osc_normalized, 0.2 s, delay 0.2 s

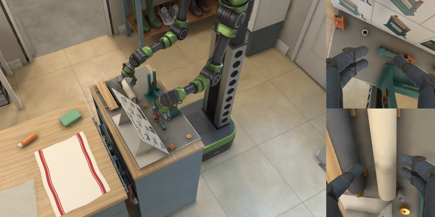R 599 -104 938, 21 1 -98, -98 -4 -21, 57, tips 0 -38 146, 12 36 147, -12 36 146. L 549 308 1026, 7 4 -100, 35 -94 -1, 38, tips 0 28 146, 12 -27 147, -12 -27 147. Base. Camera 1028 1337 2571, -27 -55 -79, -89 46 -2

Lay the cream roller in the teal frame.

[-0.001, 0.000, -0.092, 0.000, 0.000, 0.000, 0.09, 0.000, 0.000, 0.000, 0.000, 0.000, 0.000, 0.000, 0.000, 0.000, 0.000, 0.000, 0.000, 0.000, 0.000, 0.000, 0.39, 0.000, 0.000, 0.000, 0.000, 0.000, 0.000, 0.000, 0.000, 0.000, 0.000, 0.000, 0.000]
